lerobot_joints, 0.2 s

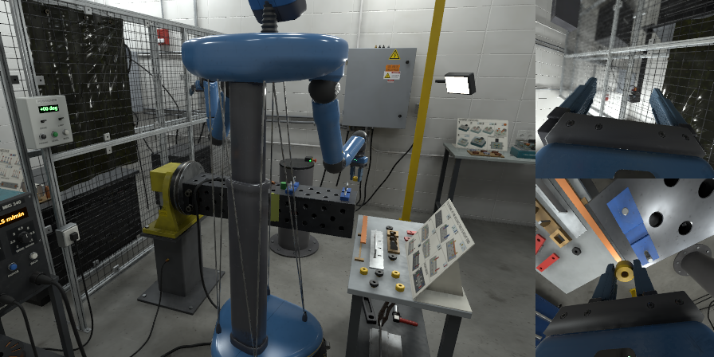R joints 2 20 89 -1 -109 4, 552 -237 249, 0 -1 -100, 12 99 -1, 31. L joints 60 35 135 1 -105 0, 346 676 670, 46 78 -42, -86 50 0, 94. Torso joints 769. Base. Camera -1107 -709 791, 81 50 -31, 53 -85 1
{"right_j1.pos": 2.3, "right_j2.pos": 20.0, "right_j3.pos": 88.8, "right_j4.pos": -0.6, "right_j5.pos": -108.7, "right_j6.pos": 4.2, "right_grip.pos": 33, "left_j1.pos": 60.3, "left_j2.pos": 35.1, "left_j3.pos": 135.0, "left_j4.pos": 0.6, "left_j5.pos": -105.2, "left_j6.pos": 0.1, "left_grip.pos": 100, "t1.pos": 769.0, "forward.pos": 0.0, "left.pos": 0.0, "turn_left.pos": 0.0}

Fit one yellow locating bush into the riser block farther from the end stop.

{"right_j1.pos": -2.1, "right_j2.pos": 21.1, "right_j3.pos": 87.7, "right_j4.pos": -0.1, "right_j5.pos": -108.5, "right_j6.pos": 4.1, "right_grip.pos": 0, "left_j1.pos": 60.3, "left_j2.pos": 35.2, "left_j3.pos": 135.1, "left_j4.pos": 0.6, "left_j5.pos": -105.3, "left_j6.pos": 0.1, "left_grip.pos": 100, "t1.pos": 768.9, "forward.pos": 0.0, "left.pos": -0.1, "turn_left.pos": 0.0}
